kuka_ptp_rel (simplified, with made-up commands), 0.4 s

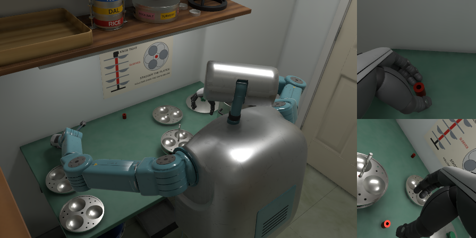R joints 75 68 -59 135 65 -74 41, 445 -218 182, 0 0 -100, 91 42 0, 70, tips 15 4 124, 21 89 125, 4 89 125. L joints 76 39 -81 58 46 -38 88, 725 331 22, 30 -36 -88, -77 -64 0, 34, tips 15 -22 124, 21 -71 126, 4 -71 126. Torso joints 247. Base. Camera -386 618 1042, 60 -50 -62, -60 -79 6

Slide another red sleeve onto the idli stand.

L: GRIP(17.2)
L: SET_thumb({thumb_x 0.0, thumb_y -4.2, thumb_z 0.1})
L: SET_index({index_x 0.0, index_y 5.5, index_z 0.1})
L: SET_middle({middle_x 0.0, middle_y 5.5, middle_z 0.1})
